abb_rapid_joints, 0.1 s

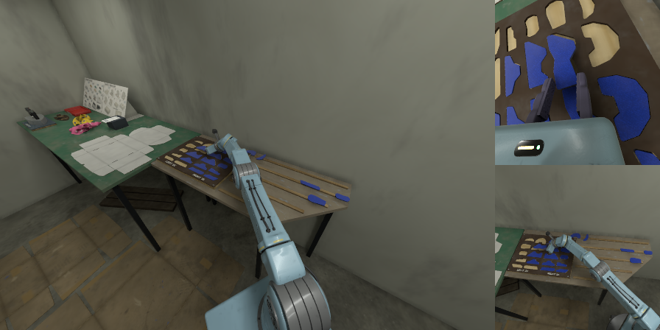R joints 9 77 2 25 40 43 107, 928 -41 51, 77 37 -53, 40 -91 -5, 35. Torso joints 420. Head -26 38. Camera 17 147 620, 71 -35 -62, -44 -90 0
MoveAbsJ [9.1,77.4,1.7,24.8,39.5,42.8,106.6], vmax, fine, tool0;
g_MoveTo 35.2;
Set_torso [419.6];
Set_head [-26.1,38.0];

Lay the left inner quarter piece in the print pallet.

MoveAbsJ [9.1,78.0,2.0,24.7,39.8,42.4,106.2], vmax, fine, tool0;
g_MoveTo 32.3;
